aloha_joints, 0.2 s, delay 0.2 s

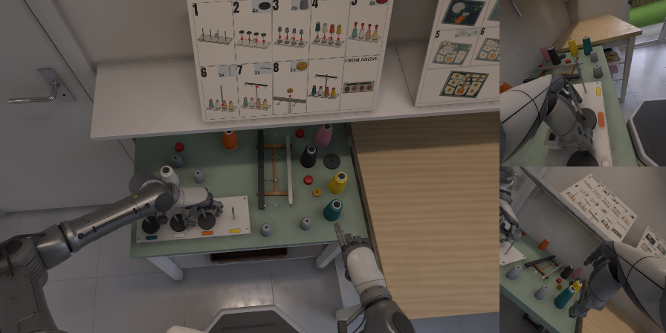R joints -43 29 -26 135 -46 -24 52, 334 -245 944, 53 1 -85, 83 15 53, 62, tips 10 -3 134, 16 104 136, 6 47 80, -11 43 72. L joints 38 43 -70 95 86 -41 -23, 486 104 776, -32 -12 -94, -35 94 0, 39, tips 13 -13 128, 16 -89 129, 7 -47 80, -11 -44 71. Torso joints 848. Base. Camera 151 -5 1884, 41 -3 -91, -8 -100 0
[0.657, 0.749, -1.218, 1.656, 1.508, -0.716, -0.397, 0.37, 0.013, -0.013, 0.128, 0.016, -0.089, 0.129, 0.007, -0.047, 0.080, -0.011, -0.044, 0.071, -0.745, 0.514, -0.458, 2.348, -0.797, -0.421, 0.915, 0.60, 0.010, -0.003, 0.134, 0.016, 0.104, 0.136, 0.006, 0.047, 0.080, -0.011, 0.043, 0.072, 0.848, 0.000, 0.000, 0.000]

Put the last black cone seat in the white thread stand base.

[0.709, 0.862, -1.189, 1.866, 1.461, -0.760, -0.198, 0.38, 0.013, -0.012, 0.128, 0.017, -0.088, 0.130, 0.007, -0.047, 0.080, -0.011, -0.044, 0.071, -0.485, 0.711, -0.456, 2.235, -0.495, -0.516, 0.979, 0.43, 0.011, 0.009, 0.134, 0.016, 0.095, 0.137, 0.006, 0.047, 0.080, -0.010, 0.043, 0.071, 0.850, 0.000, 0.000, -0.001]
